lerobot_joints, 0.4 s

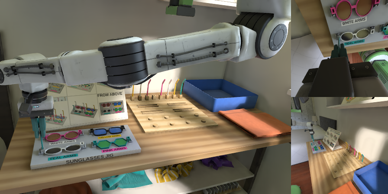R joints -106 80 99 51 -88 -77 45, 481 598 107, 1 -1 -100, 14 -99 1, 8. Torso joints 460. Base. Camera -172 419 508, 90 -23 -37, -21 -97 9
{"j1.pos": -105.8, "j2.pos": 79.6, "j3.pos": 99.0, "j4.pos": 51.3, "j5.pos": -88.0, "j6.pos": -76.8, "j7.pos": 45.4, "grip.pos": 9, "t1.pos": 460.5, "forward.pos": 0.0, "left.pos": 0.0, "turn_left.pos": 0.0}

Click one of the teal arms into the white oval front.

{"j1.pos": -105.6, "j2.pos": 79.6, "j3.pos": 98.9, "j4.pos": 51.2, "j5.pos": -87.8, "j6.pos": -77.0, "j7.pos": 45.4, "grip.pos": 27, "t1.pos": 460.5, "forward.pos": 0.0, "left.pos": 0.0, "turn_left.pos": 0.0}
